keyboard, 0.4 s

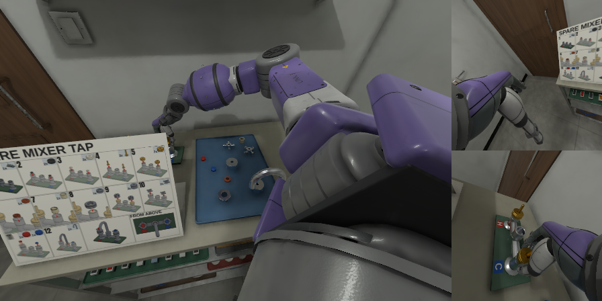R -243 392 486, 0 100 0, -88 0 47, 34, tips 15 21 125, 24 70 126, 6 72 126, -10 40 66. L -423 165 -171, 0 100 0, 86 0 -51, 96, tips 15 12 123, 21 -106 124, 4 -106 125, -13 -107 122. Base. Head -60 43. Camera 483, 0 68 74, 100 0 0

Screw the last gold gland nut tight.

R> a1 f1 e37 x17 thumb 2 17 -5 index -2 -9 -3 middle 0 -8 -3 ring 0 0 -3
